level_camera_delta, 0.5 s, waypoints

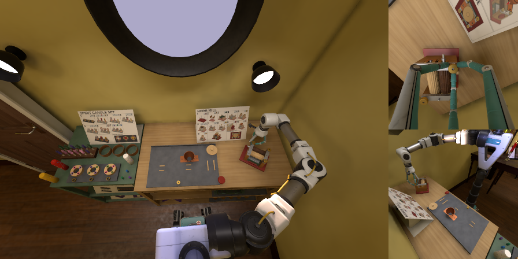R 446 1053 561, 0 100 0, 87 0 49, 25, tips 0 -19 199, 16 8 200, -17 11 200. Base. Camera 1184, 0 84 54, 100 1 0

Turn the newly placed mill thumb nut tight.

R500500499500625500494t500527490i468484484m532478484 B500500500
